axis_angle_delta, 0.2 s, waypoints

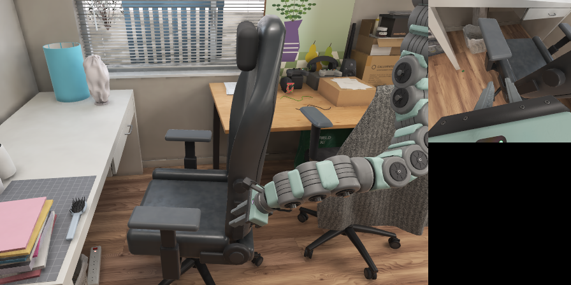R 598 -70 782, 37 -53 -76, -41 -83 38, 29. Base. Camera 864 613 1449, -24 -85 -47, -96 27 1

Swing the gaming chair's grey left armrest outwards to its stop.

position: 12.4 -1.1 -2.8; rotation: 0.04 0.33 0.94 24.5; gripper: 0.0
base: 0.0 0.0 0.0
